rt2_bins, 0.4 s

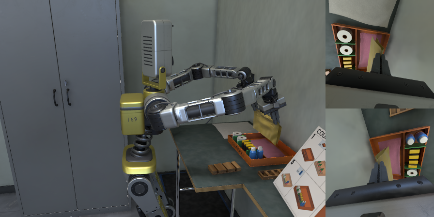R 616 -115 206, 37 10 -92, -92 -5 -38, 2. L 606 98 203, 37 -7 -93, 93 5 37, 2. Base. Camera -30 -1273 674, 8 95 -31, 100 -9 -1

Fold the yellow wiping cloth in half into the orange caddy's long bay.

0 164 125 107 130 114 128 253 164 125 107 127 114 128 253 128 128 128
